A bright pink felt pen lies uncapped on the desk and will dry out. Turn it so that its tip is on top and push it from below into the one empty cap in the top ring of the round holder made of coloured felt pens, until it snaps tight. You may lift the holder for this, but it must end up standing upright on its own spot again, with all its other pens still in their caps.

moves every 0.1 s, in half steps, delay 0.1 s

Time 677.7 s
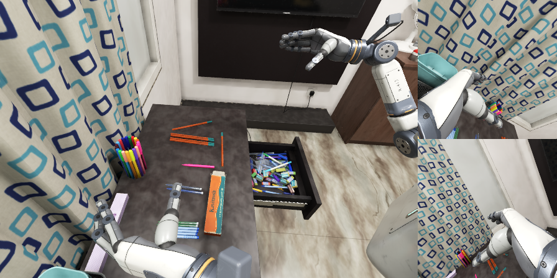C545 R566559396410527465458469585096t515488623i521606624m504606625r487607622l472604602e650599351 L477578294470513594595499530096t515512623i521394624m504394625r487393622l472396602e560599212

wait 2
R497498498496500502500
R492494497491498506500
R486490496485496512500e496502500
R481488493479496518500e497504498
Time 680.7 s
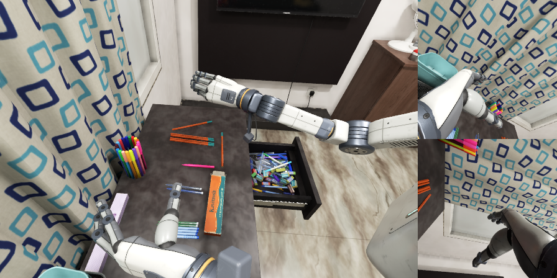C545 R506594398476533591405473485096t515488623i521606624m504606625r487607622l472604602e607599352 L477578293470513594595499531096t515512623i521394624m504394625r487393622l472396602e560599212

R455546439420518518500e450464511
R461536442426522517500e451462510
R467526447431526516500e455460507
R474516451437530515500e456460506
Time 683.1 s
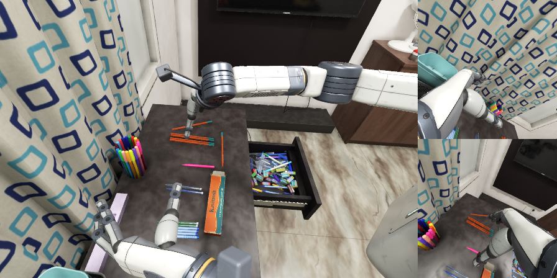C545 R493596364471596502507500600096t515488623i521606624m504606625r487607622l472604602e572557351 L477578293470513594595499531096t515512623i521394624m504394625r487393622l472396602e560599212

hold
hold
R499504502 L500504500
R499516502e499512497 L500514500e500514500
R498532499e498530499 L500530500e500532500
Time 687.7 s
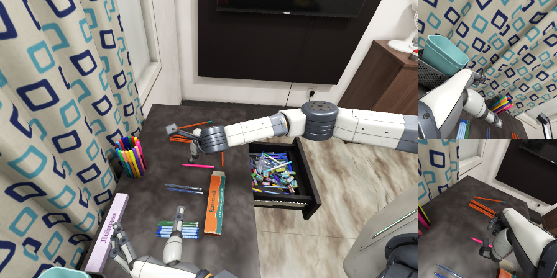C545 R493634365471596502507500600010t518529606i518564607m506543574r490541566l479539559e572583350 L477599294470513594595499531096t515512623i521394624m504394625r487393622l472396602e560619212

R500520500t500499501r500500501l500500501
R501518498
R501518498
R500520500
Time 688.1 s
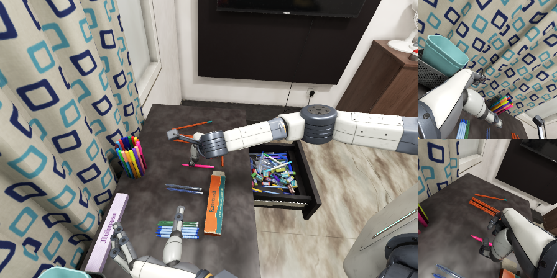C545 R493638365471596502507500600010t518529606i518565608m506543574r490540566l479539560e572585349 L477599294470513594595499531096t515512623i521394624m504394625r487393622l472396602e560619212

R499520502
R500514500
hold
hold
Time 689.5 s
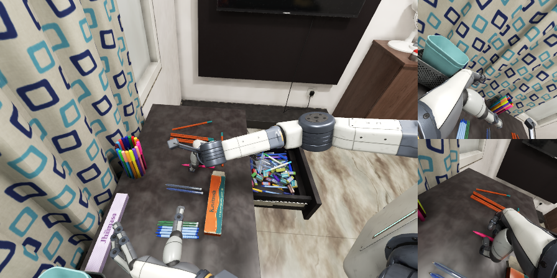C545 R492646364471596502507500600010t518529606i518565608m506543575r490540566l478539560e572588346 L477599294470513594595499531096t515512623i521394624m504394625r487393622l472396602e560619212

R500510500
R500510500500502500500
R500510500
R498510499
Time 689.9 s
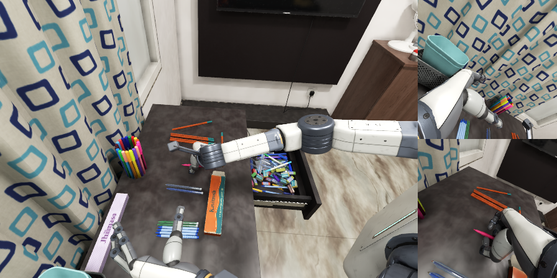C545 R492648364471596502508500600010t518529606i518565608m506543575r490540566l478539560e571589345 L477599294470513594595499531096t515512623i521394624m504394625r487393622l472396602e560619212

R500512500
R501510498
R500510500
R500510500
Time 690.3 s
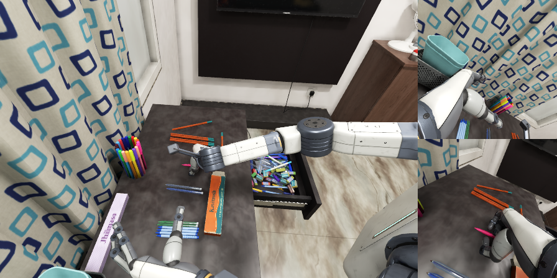C545 R492650364471596502508500600010t518529606i518565608m506543575r490540566l478539560e571590343 L477599294470513594595499531096t515512623i521394624m504394625r487393622l472396602e560619212

R500500500
hold
hold
hold
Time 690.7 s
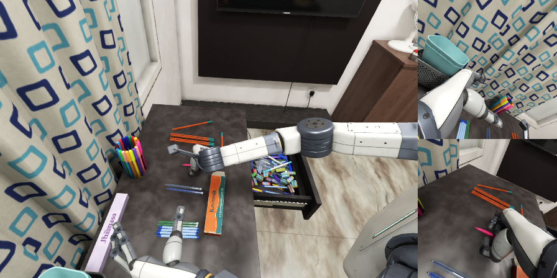C545 R492650364471596502508500600010t518529606i518565608m506543575r490540566l478539560e571590343 L477599293470513594595499531096t515512623i521394624m504394625r487393622l472396602e560619212

hold
Rt499499500
Rt499503500i500497500
Rt500505500i501495500
Rt500504500
Rt500503500i500495500
Ri500495500
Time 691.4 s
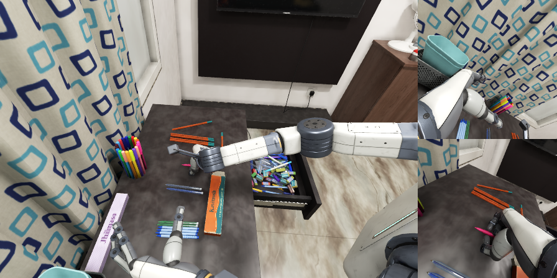C545 R492650364471596502508500600004t518533606i518561608m506543574r490540566l478539560e571590343 L477599294470513594595499531096t515512623i521394624m504394625r487393622l472396602e560619212

Rt500501500i500495500
Rt500502500i501495500
Rt500503500i501495500
R500502500t500503500i501495500
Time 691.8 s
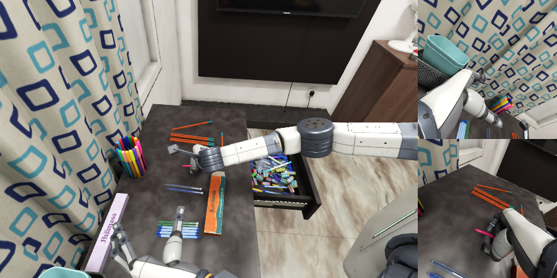C545 R492650364471596502508500600000t517535606i519556608m506543574r490540566l478539560e571590343 L477599294470513594595499530096t515512623i521394624m504394625r487393622l472396602e560619212

Rt500499499i500499499
R500504500t500502498i500498497m500500498r500500498l500500498
Ri500497497m500500497r500500497l501500497
Rt500504499m500500497
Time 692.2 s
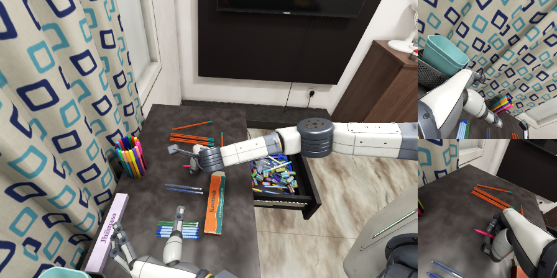C545 R492651364471596502508500600000t517535605i519554607m506543574r490540565l478539559e571590343 L477599294470513594595499530096t515512623i521394624m504394625r487393622l472396602e560619212

Ri500497499m500500497r500500497l501501497
Rm500500497r500500497
Rm500500497l500500498
Rm500500497r500500497l500500498
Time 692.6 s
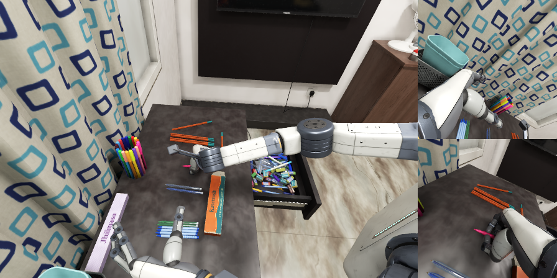C545 R492651364471596502508500600000t517536606i519554607m506543570r490540562l479540555e571590343 L477599293470513594595499531096t515512623i521394624m504394625r487393622l472396602e560619212

hold
Rm500500497r500501498l500501498
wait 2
R502494501m500501498r500501499l500501499
R501484503499498502500
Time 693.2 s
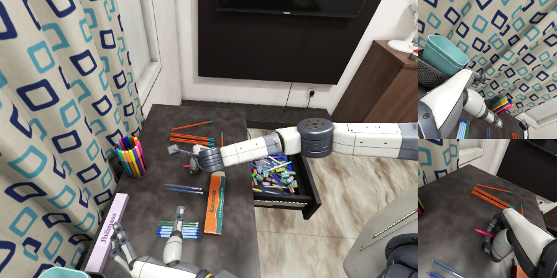C545 R492651364471596502508500600000t517536606i519554607m506543566r490541559l478540553e571590343 L477599293470513594595499531096t515512623i521394624m504394625r487393622l472396602e560619212

R495476504499494513500
R495472504497492524500
R494474506493490531500
R493478507492488532500
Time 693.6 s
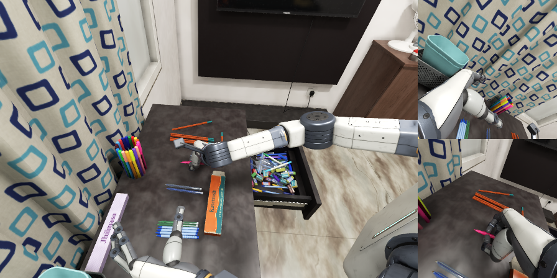C545 R491645364460591499504503600000t517536606i519554607m506544564r490542558l478541552e575590350 L477599294470513594595499530096t515512623i521394624m504394625r487393622l472396602e560619212

R494482506493488533500
R494482506493488533500
R493482507493488533500
R493484507493488533500e539510529
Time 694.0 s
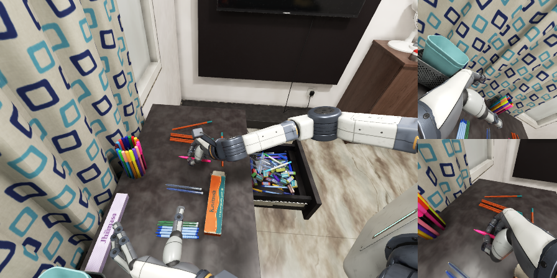C545 R489640366439578490493508599000t517536606i519554608m506544564r490542558l478541552e585593360 L477599294470513594595499530096t515512623i521394624m504394625r487393622l472396602e560619212

R491484506493488533500
R491484506494488532500
R490486508493488533500t501503499m500500501r500501499
R490488508493488533500i500498499r500501500l501500501
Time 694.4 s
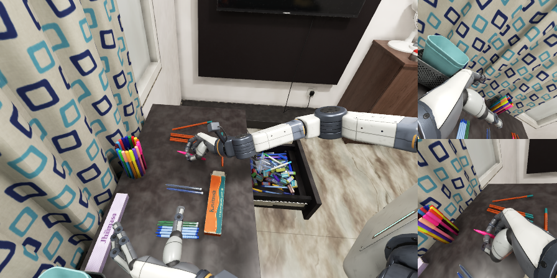C545 R486636367423560480482509598000t517536606i519554608m506544564r490542558l478541552e593596365 L477599293470513594595499530096t515512623i521394624m504394625r487393622l472396602e560620212

R487488509493488533500t501502499m500500502r500500501
R486488508495488535500
R485490509495488535500t501503498i501497499l500499501e516546475
R485492509493488533500i501496499e508554460
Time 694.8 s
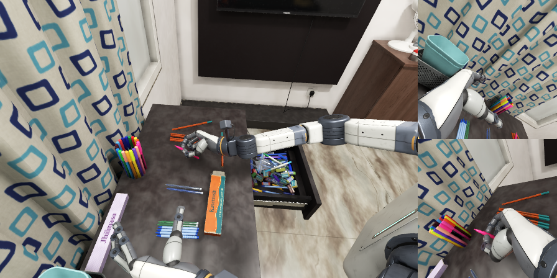C545 R483632368412538471471508595000t518536606i519554608m506544566r490542559l479541553e598603364 L477599294470513594595499530096t515512623i521394624m504394625r487393622l472396602e560620212

R482494510493488533500t500504499m500500499r499500499l500500499e497558441
R479496511494488532500e480554426
R482502510495490527500t500504498
R486504508494492525500i500496498r500501499
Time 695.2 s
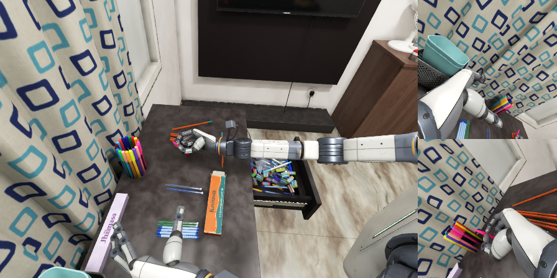C545 R479630370409515461461504592000t518536606i519554608m506544565r490542558l478541552e597614353 L477599294470513594595499531096t515512623i521394624m504394625r487393622l472396602e560619212

R492502502497496517500t500503498i500497498
hold
hold
Rt500502499m500500501r500499501l500500501
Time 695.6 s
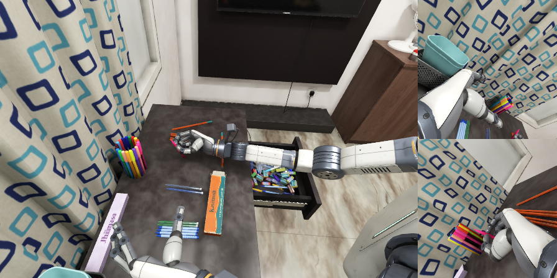C545 R477630371409505458458502591000t518536606i519554608m507544565r490543558l478541552e591616344 L477599294470513594595499531096t515512623i521394624m504394625r487393622l472396602e560620212

Rm500500502r500499502l500499502
hold
Rm500500502
R500502500497500498500
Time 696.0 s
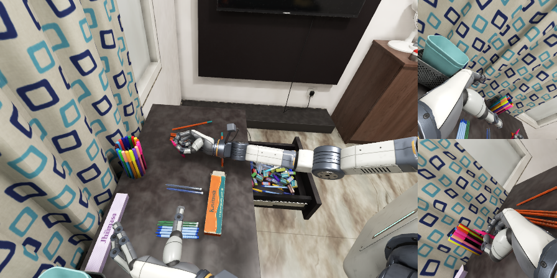C545 R477630371409505458458502591000t518536606i519554608m507544567r490541559l478540554e591616344 L477599294470513594595499530096t515512623i521394624m504394625r487393622l472396602e560620212

R500504500492502497500
R500504500
R500504500498500499500
R500504500
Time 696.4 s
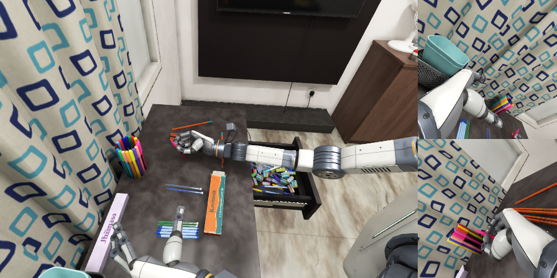C545 R477631371409505459459505591000t518536606i519554608m507544567r490541560l478540554e592616344 L477599294470513594595499530096t515512623i521394624m504394625r487393622l472396602e560620212

R502506501
R500500500
hold
hold
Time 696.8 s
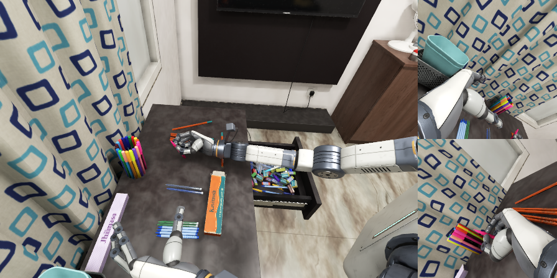C545 R477631371409505459459506591000t518536606i519554608m507544567r490541560l478540554e591616344 L477599294470513594595499530096t515512623i521394624m504394625r487393622l472396602e560620212

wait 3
R502502501
hold
R500504500
hold
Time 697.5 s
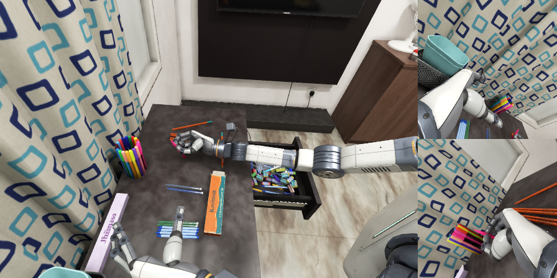C545 R477631371409505459459505591000t518536606i519553608m507544567r490541560l478540554e592616344 L477599293470513594595499531096t515512623i521394624m504394625r487393622l472396602e560620212

hold
R502502501
Rt500503499
Rt500504499i501496498m500500499
Rr500500499l501501499
Rt500504498m500500498r500501498
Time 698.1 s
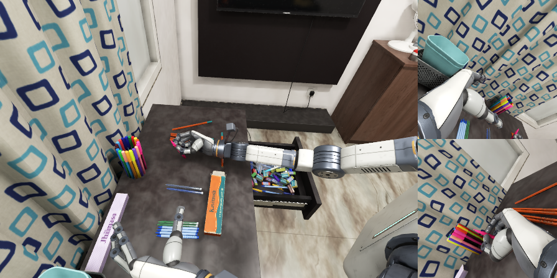C545 R477631371409505459459505591000t518536606i519554608m507544567r490541560l478540554e591616344 L477599293470513594595499531096t515512623i521394624m504394625r487393622l472396602e560620212

R505500503499500502500
R510498504l500500499
R511498505499500502500
R511498505498500503500
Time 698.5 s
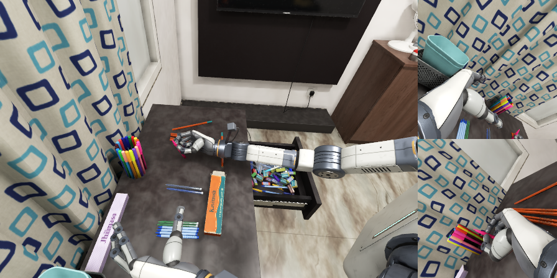C545 R478631371409504459459505591000t518536606i519554608m507544565r490542558l479541553e593616345 L477599293470513594595499530096t515512623i521394624m504394625r487393622l472396602e560620212

R510498506500500504500
R510498506500500504500
R511500505
R511500505498500503500t499503499i500497498
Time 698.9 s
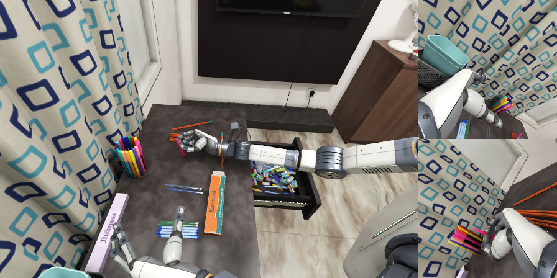C545 R480630372409502459459505591000t518536606i519553608m507544565r490542558l478541552e594618345 L477599293470513594595499530096t515512623i521394624m504394625r487393622l472396602e560620212

R511500505r500500501l500500501
R511500505498500503500i501496497
R511500505t500504498
R510500504501500503500r500500499l501500499
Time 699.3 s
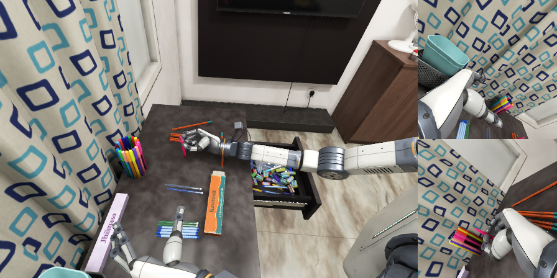C545 R483630373409499459459505591000t518536606i519554608m507544565r490542558l478541553e597619345 L477599293470513594595499530096t515512623i521394624m504394625r487393622l472396602e560620212

R505500503501500503500i500496498
R502500501499500502500t500502499i500497498r500499500l501500500
Rm500500501l500500501
R500500500m500500502r500500502l500500502
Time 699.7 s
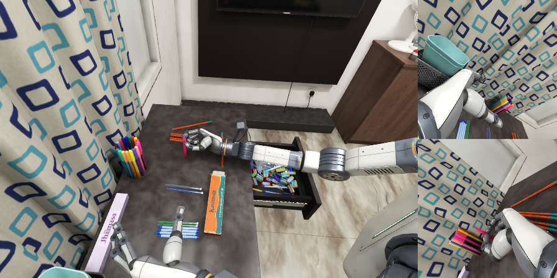C545 R484630374409498459459505591000t518536606i519554608m507544565r490542558l479541552e598620345 L477599293470513594595499530096t515512623i521394624m504394625r487393622l472396602e560620212

hold
hold
Rt500501499i500498499
Rt500500501i500499500m500500499r500500499l500500499
Rt500498500i500502500
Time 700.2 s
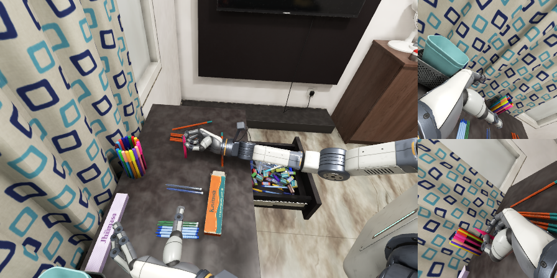C545 R484630374409498459459505591000t518536606i519554608m507544567r490542560l478541554e598620345 L477599294470513594595499530096t515512623i521394624m504394625r487393622l472396602e560620212

Rt500496501i499505500
Rt500491499i499512499m500500502r500499501l500500501
Rt500493501m500499503r500498503l501498503
Rt500497500i499506500m500500506r500498504
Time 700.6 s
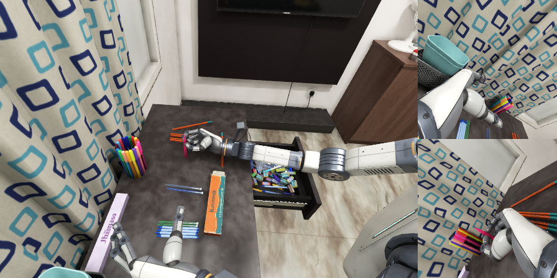C545 R484630374409498459459505591005t518531607i518559608m507544567r490542559l478541553e598620345 L477599294470513594595499531096t515512623i521394624m504394625r487393622l472396602e560620212

Rt500501500m500500505r500498503l501499503
Rm500500504r500500502l500500502
Rr500500502l500500502
Rm500500502l500500502
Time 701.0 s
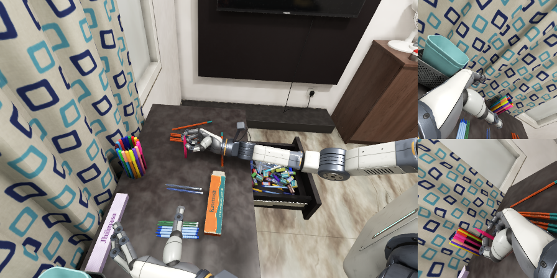C545 R484630374409498459459505591011t518529607i517565608m507543573r490539563l479539557e598620345 L477599294470513594595499531096t515512623i521394624m504394625r487393622l472396602e560620212

Rr500500502
Rl500500501
Rr500501501l500500501
hold
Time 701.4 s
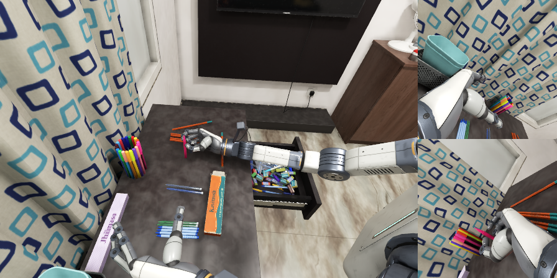C545 R484630374409498459459505591010t518529606i517565608m507543574r490540565l479539559e598620345 L477599294470513594595499530096t515512623i521394624m504394625r487393622l472396602e560620212

R511498505 L498500515
R528496513t500499500i500501499 L494498539498498499500
R540492527502500497500t500497500i500502499 L492496566497492498500
R546488540501500494500t500499500i500501500 L488494587493486496500
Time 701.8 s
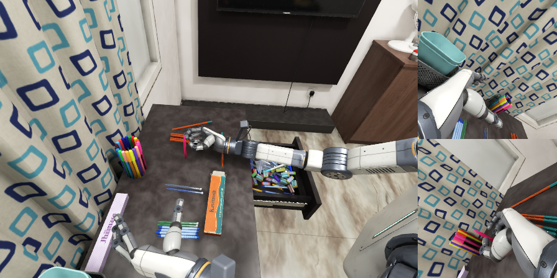C545 R488629376409498459459505591011t518529606i517565608m507543574r490540566l479539560e601620347 L476599299469514594595498532096t515512623i521394624m504394625r487393622l472396602e558623216

R543488548503500492500t499495500i499505500 L488494594490478494500e455552647
R536488551505498489500t500497500i500502500 L493492587488472493500e455530639
R532488551505498489500t499493500i499507500 L494490574486470492500e451508620
R531488552506500490500t500496500i500502500 L493492564485468490500e444492604
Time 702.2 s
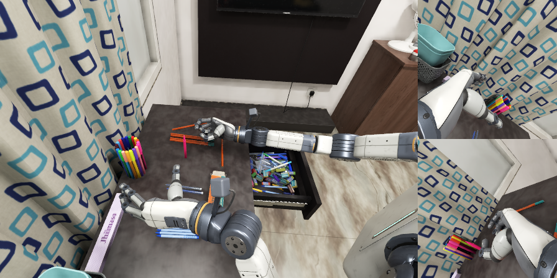C545 R497627386409506458459505591017t517524606i517569608m507543575r490540566l479539560e611616359 L474598318454523586588496548096t515512623i521394624m504394625r487393622l472396602e548633245

R532488551506498490500t498493500i499507500e525450551 L494494558486468489500e446482598
R532486551505498489500t499496500i500502500 L496494556487468490500e454474596
R531488552506500487500t499493503i499508503 L494496555486468492500e460466595
R530488550505500489500t500497502i499503501 L491498556485468490500e463458590
